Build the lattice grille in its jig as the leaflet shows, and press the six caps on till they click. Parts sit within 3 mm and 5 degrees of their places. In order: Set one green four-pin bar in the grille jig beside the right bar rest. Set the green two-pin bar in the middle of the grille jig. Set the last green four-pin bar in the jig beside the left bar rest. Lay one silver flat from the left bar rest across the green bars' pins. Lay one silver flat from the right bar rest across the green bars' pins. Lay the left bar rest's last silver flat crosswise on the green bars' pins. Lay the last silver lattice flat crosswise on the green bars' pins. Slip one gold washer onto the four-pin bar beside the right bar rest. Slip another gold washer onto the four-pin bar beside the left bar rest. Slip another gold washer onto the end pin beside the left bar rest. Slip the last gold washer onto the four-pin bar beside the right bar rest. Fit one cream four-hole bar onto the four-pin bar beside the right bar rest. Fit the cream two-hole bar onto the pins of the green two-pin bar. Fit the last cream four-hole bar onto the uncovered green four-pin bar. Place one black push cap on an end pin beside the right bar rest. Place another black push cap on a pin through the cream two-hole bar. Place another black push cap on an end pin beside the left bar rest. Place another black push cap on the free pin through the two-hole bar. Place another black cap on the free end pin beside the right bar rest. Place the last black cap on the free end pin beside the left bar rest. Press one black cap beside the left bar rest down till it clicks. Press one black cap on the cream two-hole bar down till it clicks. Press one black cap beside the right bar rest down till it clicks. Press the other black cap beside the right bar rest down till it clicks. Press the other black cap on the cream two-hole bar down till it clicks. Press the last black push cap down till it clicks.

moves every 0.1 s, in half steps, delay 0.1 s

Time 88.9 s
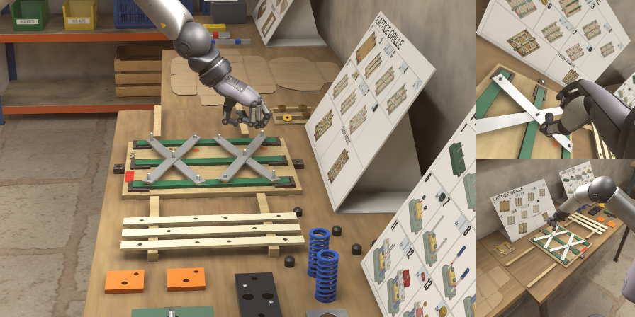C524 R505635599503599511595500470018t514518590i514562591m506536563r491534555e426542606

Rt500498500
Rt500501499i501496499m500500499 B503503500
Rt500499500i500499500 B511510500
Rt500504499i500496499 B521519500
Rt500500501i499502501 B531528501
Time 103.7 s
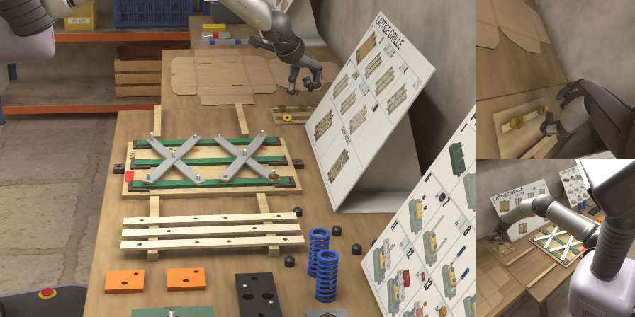C524 R541645678500600500583500557017t514518590i514561591m505537562r492534555e464560642

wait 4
R497496500
hold
hold
R497498500
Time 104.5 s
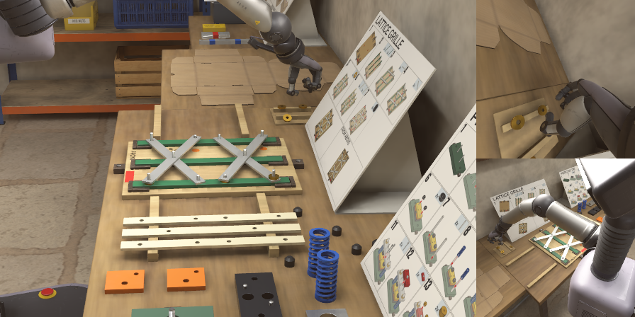C524 R540645678500600500582500557017t514518590i514561591m505537562r492534555e464560642

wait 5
R497514500
R497532500
R497542500
R499538499
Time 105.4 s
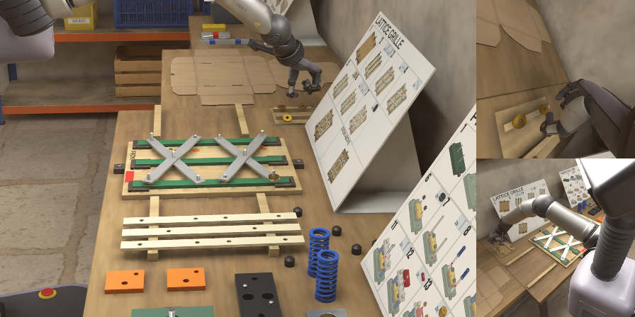C524 R540647678500600500582500557017t514518590i514561591m505537562r492534555e464562641

R499524499
R497512500
hold
Rt500504500i500496500
